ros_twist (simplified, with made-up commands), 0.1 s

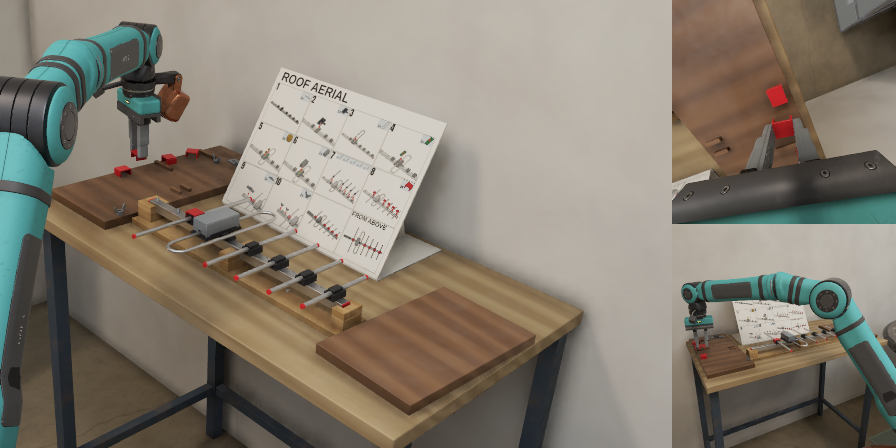R 281 862 70, 0 0 -100, -45 89 0, 26. Camera 337 -895 731, 19 89 -42, 98 -18 8

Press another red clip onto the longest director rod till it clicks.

twist: {linear: {x: 0.090, y: -0.188, z: 0.139}, angular: {x: -0.04, y: 0.07, z: 0.09}}
gripper: {position: 0.015}
